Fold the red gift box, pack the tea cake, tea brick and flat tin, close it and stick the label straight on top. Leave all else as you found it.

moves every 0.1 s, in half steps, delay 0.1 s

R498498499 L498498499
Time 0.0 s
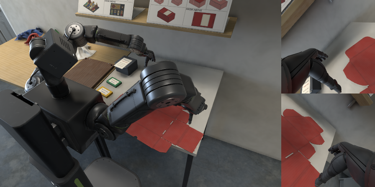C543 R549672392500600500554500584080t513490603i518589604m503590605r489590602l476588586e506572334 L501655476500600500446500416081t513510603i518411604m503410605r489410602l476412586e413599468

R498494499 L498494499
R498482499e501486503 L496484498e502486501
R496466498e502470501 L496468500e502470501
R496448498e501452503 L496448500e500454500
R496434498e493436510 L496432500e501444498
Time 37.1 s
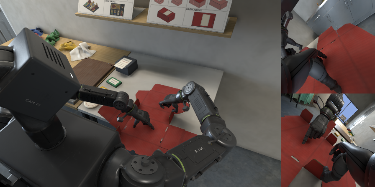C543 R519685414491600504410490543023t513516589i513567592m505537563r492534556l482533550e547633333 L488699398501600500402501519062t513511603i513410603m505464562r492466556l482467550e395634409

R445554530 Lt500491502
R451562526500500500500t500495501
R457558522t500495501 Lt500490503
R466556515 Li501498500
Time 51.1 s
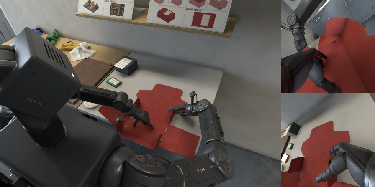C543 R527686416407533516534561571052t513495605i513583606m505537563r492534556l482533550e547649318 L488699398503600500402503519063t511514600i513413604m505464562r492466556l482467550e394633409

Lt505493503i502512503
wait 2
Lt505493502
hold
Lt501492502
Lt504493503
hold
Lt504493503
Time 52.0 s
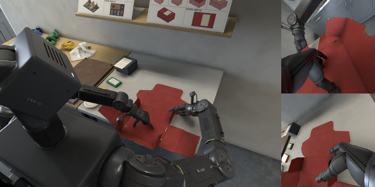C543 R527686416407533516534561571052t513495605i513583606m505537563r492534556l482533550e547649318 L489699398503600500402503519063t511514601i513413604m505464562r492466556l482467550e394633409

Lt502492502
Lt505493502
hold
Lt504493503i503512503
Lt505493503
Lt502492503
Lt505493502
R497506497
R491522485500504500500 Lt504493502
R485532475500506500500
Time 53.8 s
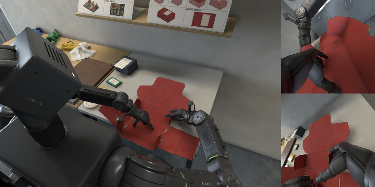C543 R521683406408528527538552577053t513495605i514586605m505537563r492534556l482533550e550652301 L488699398504600499402504520063t511514600i516413605m505464562r492466556l482467550e394633409

R463482437529506509500 Lt505493502
R460490438528504511500i496495499
R461498440528504511500 Lt504493502
R463508446527502513500 Lt503493502i498512502
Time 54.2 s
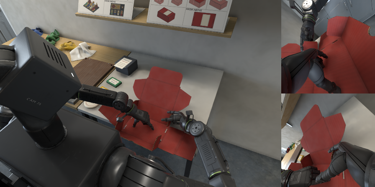C543 R516678396408519534539538584052t513495605i515583605m505537563r492534556l482533550e548655286 L488699398503600499402503520063t511514600i516413604m505464562r492466556l482467550e394633409

R465518451525502512500 Lt501493502
R470524460521502512500i495498500m500500499 Lt505493502i497512502
R479524473514502509500i494499500
Ri494501500 Lt505493502i497513502
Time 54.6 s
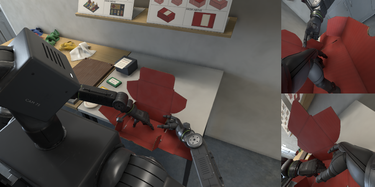C543 R511679389408509537538528588050t513495605i515579605m505537562r492534556l482533550e540661278 L488699397503600500402503520063t510513600i515412604m505464562r492466556l482467550e394633409

Ri493503500 Lt506494503i497513503
Ri493504499 Lt506494502
Ri492504498 Lt503493502i497513503
R501510503i493504498 Lt506493502
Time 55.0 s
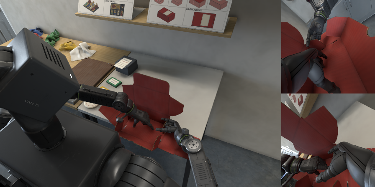C543 R510680388408507538538525589050t513495605i513579607m505537562r492534556l482533550e539662277 L488699397503600500402503520063t510514601i514413604m505464562r492466556l482467550e394633409

Ri494506497m500500501 Li497512502
Ri495508497
Ri495509496
Ri496509496
Ri496510495 Lt503493502
Ri496510495 Lt507493502
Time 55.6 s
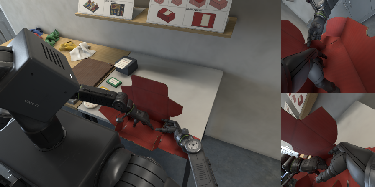C543 R510680387408507538538526589050t513495605i511579606m505537563r492534556l482533550e539662277 L488699397503600500402503521063t509514600i513413604m505464562r492466556l482467550e394633409

Ri496511494 Lt506493502
Ri496513493 Lt507494502
Ri496514492 Lt506494502
Ri496513492 Lt507494502
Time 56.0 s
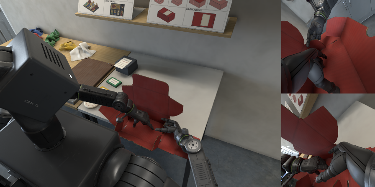C543 R509680387408507538538525589052t513495605i514583605m505537563r492534556l482533550e539662277 L488699397503600500402503520062t509513601i513412604m505464562r492466556l482467550e395633409

Lt506494502
Ri493510496 Lt507494502
R505514503494502504500t500498500i490509497 Lt506494502
R504516502492506507500t500494499i491512496m501499499 Lt507494502
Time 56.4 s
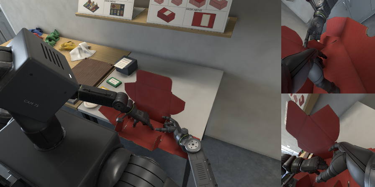C543 R509679388408508537538524589056t513495605i517591602m505537563r492534556l482533550e539662277 L488699397503600500402503521062t509513601i513412604m505464562r492466556l482467550e395633409

R502516501491510509500 L497518505t506494502
Ri490506496 L497492505t507494502
Ri488504497 L494464499501498503500
Ri487503497 L483436475505502503500t505495502
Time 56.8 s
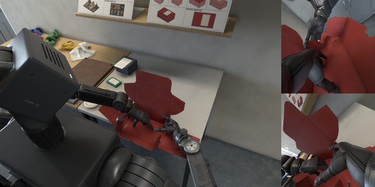C543 R509680388409507540541526588062t513490603i518594602m506536562r492534556l482533550e539662276 L488698397502600500402502520058t512511601i511416605m505464562r492466556l482467550e395633409

Ri487502497 L470416445512508499500t500499502i501502501
R503514497493502506500i486502497m499501501 L460408420516512499500t497502501i502490498
Ri486502496 L454414408519514498500t498503500i502488497
Ri485503496 L452434399519514498500i501490498
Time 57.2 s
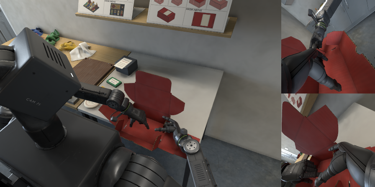C543 R509680388409507541542526587061t513489603i517590604m505536562r492534556l482533550e539662276 L483685388503600507403501525057t513509604i512416605m505464562r492466556l482467550e389629410

R503516499 L453460388519514498500
Ri485505495m500501501 L454492380519514498500
Ri485504495 L461520383517516497500e511548481
Ri484503495 L471558410517516497500e509558476
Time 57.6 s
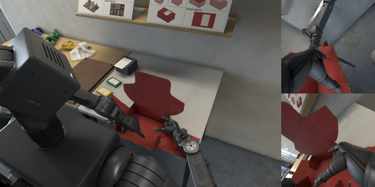C543 R509680388409507541542526587059t513489603i515586605m505536562r492534556l482533550e539662276 L476681371505598517405499532061t513511603i512411604m505464562r492466556l482467550e387632408

Ri484504495 L486578445517514497500e507556475
Ri485504495 L500560485512510497500
Ri485503496m499501500 L515524516
Ri486503496 L524490538
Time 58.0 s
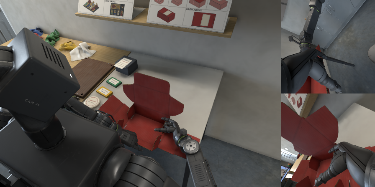C543 R509679388409507541542526587057t513490603i513582605m505537562r492534556l482533550e539662276 L474690365508597524407498538061t513511603i512411604m505464562r492466556l482467550e389638406

L530472549
Ri488505496 L533468553
Rm500500501 L532472554
Ri489507496 L532480554
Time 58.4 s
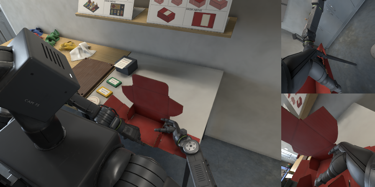C543 R509680388409507542542526587055t513490603i511577606m505537562r492534556l482533550e539661276 L479685372509597524408498538061t513511603i513411604m505464562r492466556l482467550e390633408

R505516503 L530486549
Ri490509496 L521494536
Ri491509496
L507500510i498499499
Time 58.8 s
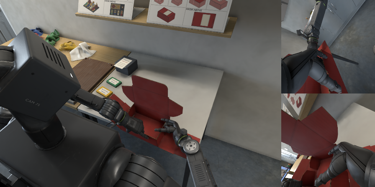C543 R509680388409507542542526587055t513489603i511578606m505537562r492534556l482533550e539661276 L482684378508597524408498539060t513511603i514412604m505464562r492466556l482467550e391630410

Ri492509496 Li498498499
Rm501500501
Ri493509496 Li497498499
Ri493509496
Ri493510495
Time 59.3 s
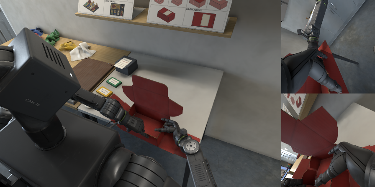C543 R509680388409507542542527587056t513489603i511580606m506537563r492534556l482533550e539661276 L482684378508597524408498539060t513511603i514412604m505464562r492466556l482467550e392630410

Ri493510495 Li497498498
Ri493510496
Ri493510496m500500499 Li497499499
Ri493509496 Li498500500
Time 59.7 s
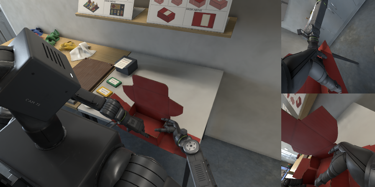C543 R509680388409507542542527587057t513489603i513582605m506537563r492534556l482533550e539661276 L482684378508597524408498538060t513511603i513412603m505464562r492466556l482467550e392630410

Li498502500
Ri493508496m499500499 Li498504501
Li498504501
Ri493508497 Li499505501
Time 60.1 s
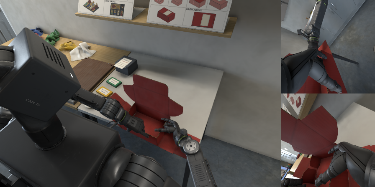C543 R509680388409507542542527587056t513490603i513581605m505537562r492534556l482533550e539661276 L482684378508597524408498538059t513511603i512415604m505464562r492466556l482467550e392630410

Ri493507497 Li499505501
Ri493506497 Li499505501
Rm500500501 Li499504501
Li500504501
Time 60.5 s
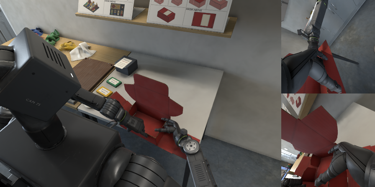C543 R509680388409507542542527587056t513490603i514580605m505537562r492534556l482533550e539662276 L482684378509597524408499538057t513511603i512419605m505464562r492466556l482467550e392630410

R502514501497500503500i492506497
R500516500505502498500 L504502506
R500520500516502494500i492505498 L505502509
R498524499525504489500 L505500509
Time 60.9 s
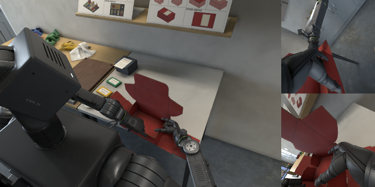C543 R509680388410507542542524587056t513490603i513581605m505537563r492534556l482533550e538662276 L482684379508597524408498538055t513511603i513422606m505464562r492466556l482467550e392630410

R498524499527504488500i492503498m501500500 L504500506
R497524501528504487500
R499524502526504488500 Li498500500
R499520502517504492500
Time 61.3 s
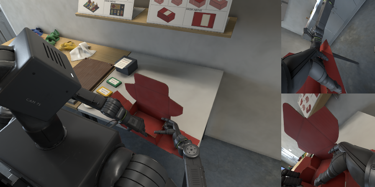C543 R509682388411507545545504589057t517489603i512582605m506537562r492534556l482533550e526670275 L483684379508597524408498538055t513511603i513422606m505464562r492466556l482467550e392630410

R500518500i494502498 L498500499i498499500
Rt492500500 L493500490
Rt489499499 L489492482i499499499
Rt487499499i494502499 L490466480i500496499
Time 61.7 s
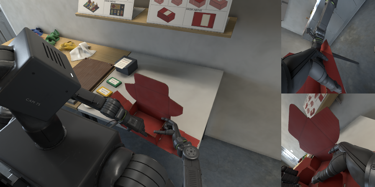C543 R509683388412507546546499589056t521490604i512581605m506537563r492534556l482533550e523671275 L482683378508597524408498538056t513511603i512422606m505464562r492466556l482467550e391630410

Rt485499499i494501499m499500500 L482444492496498498500i501491498e482468510
Rt484499498i495500499 L460438521485494493500i501491498
Rt482499498 L431448550474488486500i501493498
Rt481500498i495500499 L408460570465484481500i500497499
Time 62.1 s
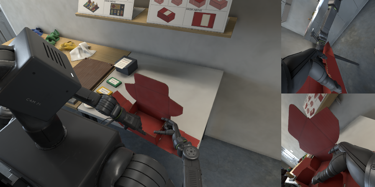C543 R509683388412507546546500589056t520490603i513580605m505536562r492534556l482533550e524671275 L478676378510597521407501537060t513511603i513413604m505464562r492466556l482467550e389627411

L395468579459482479500
Rt480499497 L387478578458480476500
Rt478499497i495500500 L395484571462480478500
Rt477500496 L426492550474484484500
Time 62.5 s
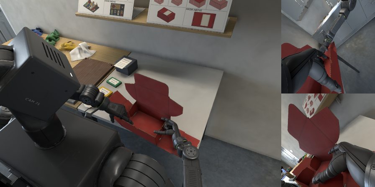C543 R509683388412507546546501589055t519490603i512580606m505537562r492534556l482533550e524671275 L460671390521598500405520525061t513511603i513411603m505464562r492466556l482467550e358616403

L460496530
R501516498502500501500t477501496i496499499
Rt481500497i496499499m501500500 L497500505
Rt480501497i496500499
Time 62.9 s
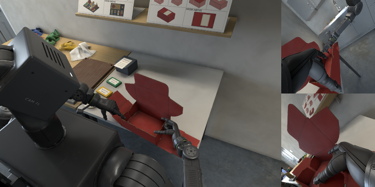C543 R509682388412507546546501589054t517491603i512580606m505536562r492534556l482533550e524671275 L455671393525597495405526520061t513511603i513411603m505464562r492466556l482467550e352614399

Rt485499498
Rt482500497
Rt486499497i496501499 Li501500500m500500501
Rt484500497i496501499 Li502500500m499499511r500500503l501501501
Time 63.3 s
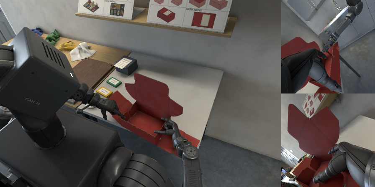C543 R509683388412507546546500589053t518493604i513580606m506536562r492534556l482533550e524671275 L455671393525597495405526520061t513511603i513411604m505464562r492466556l482467550e352614399

Rt487500498 Li503500500m498489529r499498522l501503512
Rt485501499m499500500 Li504500501m498464540r498478543l499489534
Rt486501499 Lm499454531r496454543l495462539
Rt487502499 Lm500458514r499452526l493444522
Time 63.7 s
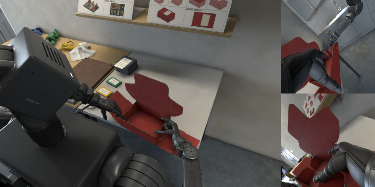C543 R509683388412507546546500589052t519493604i513580606m505536562r492534556l482533550e524671275 L455671393525597495405526520075t513511603i517411604m503435603r490449598l481459584e352614399

Rt488501499i496500500 Li501500500m500476502r500467505l493454502
Rt489500499 Lm500489500r501483498l499479495
Lr500490498l500492497
hold
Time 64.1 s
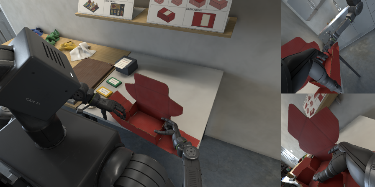C543 R509683388412507546546500589051t521495604i514581606m505536562r492534556l482533550e523671275 L455671393525597495405526520081t513511603i518412605m503411605r490413603l476414587e352614399

Rt488499499i495499499
Ri495500499
hold
Rm501501500
Rt487499500
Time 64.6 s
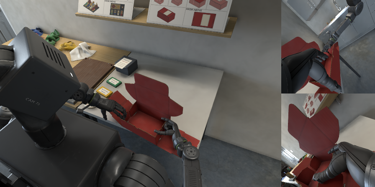C543 R509683388412507546546500589052t522495603i514581606m505537562r492534556l482533550e523671275 L455671393525597495405526520081t513511603i518412605m503410605r489410602l476414587e352614399

Rt486500500
Rt485500499
Ri494501499
Rt484500499
Rt483500499
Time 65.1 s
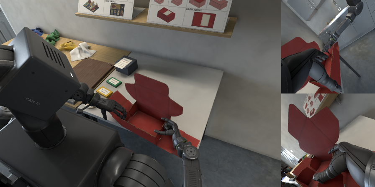C543 R509683388412507546546500589051t521495603i513581606m506537562r492534556l482533550e523671275 L455671393525597495405526520081t513511603i518412605m503410605r489410602l476413586e352614399

Rt483500499m500499500
Rt482500499
Rt482500499
Rt481500499m499500500
R502514501 L485492513497498497500t500489502i500506501m500506500r500505500l500505502
Rt480501498 L457480535493494492500t500484502i500511501m500511500r500511500l501509504
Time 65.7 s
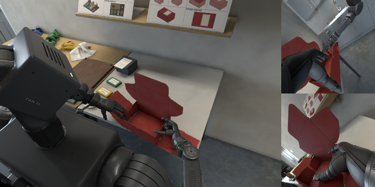C543 R509683388412507546546500589051t520495604i513581606m505536562r492534556l482533550e524671275 L455671393525597495405526520081t513511603i518412605m503410605r489410602l476413587e352614398

R503514503 L431472563489490486500t500484501i500511500m500512500r500511500l500511505
Rt480500498m500500501 L419474584488488483500t500489500m500512500r500511500l500508502
Rt480499497i495502498 L416482600487486481500t500497500i500507499m500511500r500511500l500505501
L420490611487486481500t500497500i500504500m500505500r500504500l500503500
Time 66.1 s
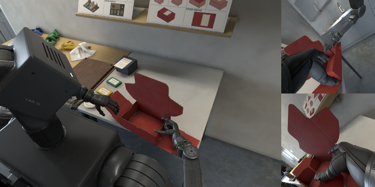C543 R509682389412507546546500589048t517497604i512580606m505536562r492534556l482533550e524671276 L446667402532595492406532514056t513493605i518425605m503425605r489424602l477427592e342611390

Ri495503498 L425494615487486481500i500505500m500504500r500504500
Rt480499497 L426496618487486481500t500489499i500503500m500501499r500502500
Ri495503499 L431504616487486481500t499500500i500502500m500502500r500502500
L438516615487486481500t500492499i500506500m500504500r500502500
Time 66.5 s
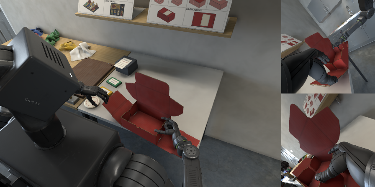C543 R509682389412507546546500589048t517498604i513580605m505536563r492534556l482533550e524671276 L435666417540591488409541506047t513490605i518430605m503430605r490429602l477429592e340611387

Ri495501499 L461542603487486481500t500504500i500501500m500501500r500501500
Rt480498497i496500499m500501499 L489576585488486483500i500499500
L523600550488486483500
L554610512488486483500t500502500
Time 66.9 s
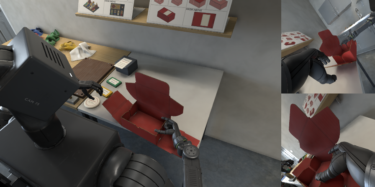C543 R509682389412507546546500589047t516498604i513580606m505536563r492534556l482533550e524671276 L427671433551585485414551496044t513489604i518432605m503432605r490430602l477429592e343615390

Rt479499496 L567582483489492486500e539598496
R502516496 L563534474497508492500e530568496
L554488474505522498500e524538505
Rt478498496i496501499m501500501 L548460476510532502500e525516514
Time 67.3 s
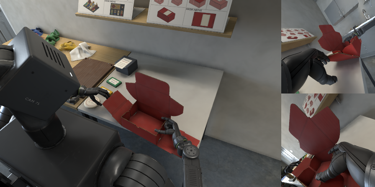C543 R509682389412507546546500589046t515500604i513580606m505537562r492534556l482533550e524671276 L436683433558579481418557491047t513490604i518431605m503431605r490430602l477429592e351631392

L552450473514538504500e528504521
Ri496501500m501499501 L561444469516540508500e533496528
L567444465518542508500
Ri497501500 L573450461520542509500
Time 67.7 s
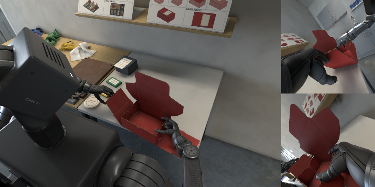C543 R509682389412507546546501589045t515500604i513580606m506537563r492534556l482533550e524671276 L444676429552582477417555511047t513490604i517431605m503431605r490430602l477429592e355631395

Rt478497496 L572460463520542509500
Ri497501499 L570468464518542508500
Ri497502499 L563476469516540508500m500499501
Rt477498495m499501499 L556484473517540506500
